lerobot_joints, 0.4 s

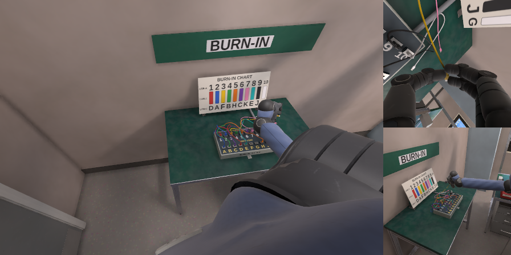R joints -20 35 20 104 50 -81 8, 434 -910 168, 4 -72 -69, 41 -62 67, 0, tips 0 -14 159, 15 3 159, -15 12 161. Torso joints 943. Base. Head -35 50. Camera 115 -55 955, 53 -36 -77, -57 -82 0
{"j1.pos": -19.5, "j2.pos": 35.3, "j3.pos": 20.1, "j4.pos": 103.7, "j5.pos": 49.5, "j6.pos": -80.9, "j7.pos": 7.9, "grip.pos": 0, "thumb_x.pos": 0.0, "thumb_y.pos": -13.6, "thumb_z.pos": 159.1, "index_x.pos": 15.2, "index_y.pos": 3.3, "index_z.pos": 159.4, "middle_x.pos": -15.2, "middle_y.pos": 11.8, "middle_z.pos": 161.1, "t1.pos": 943.4, "forward.pos": 0.0, "left.pos": 0.0, "turn_left.pos": 0.0, "pan.pos": -34.9, "tilt.pos": 50.1}

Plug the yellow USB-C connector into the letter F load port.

{"j1.pos": -28.6, "j2.pos": 24.9, "j3.pos": 23.6, "j4.pos": 112.3, "j5.pos": 42.5, "j6.pos": -53.3, "j7.pos": 34.6, "grip.pos": 0, "thumb_x.pos": 0.0, "thumb_y.pos": -5.8, "thumb_z.pos": 154.1, "index_x.pos": 15.2, "index_y.pos": -0.4, "index_z.pos": 157.2, "middle_x.pos": -15.2, "middle_y.pos": 3.7, "middle_z.pos": 156.9, "t1.pos": 942.9, "forward.pos": 0.0, "left.pos": -0.1, "turn_left.pos": 0.0, "pan.pos": -34.8, "tilt.pos": 50.0}
